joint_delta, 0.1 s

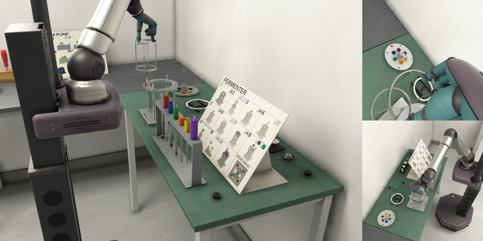R joints -38 40 44 79 -63 59 75, 360 527 346, -4 -2 -100, 91 41 -5, 46, tips 16 5 127, 16 89 128, 6 43 75, -10 40 66, -21 39 59. Torso joints 801. Base. Camera 33 -1090 711, 27 86 -43, 96 -30 0

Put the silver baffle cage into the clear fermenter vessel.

R705441602610582386262550t501458483i500541480m500500500r500500500l500500500 B500500500
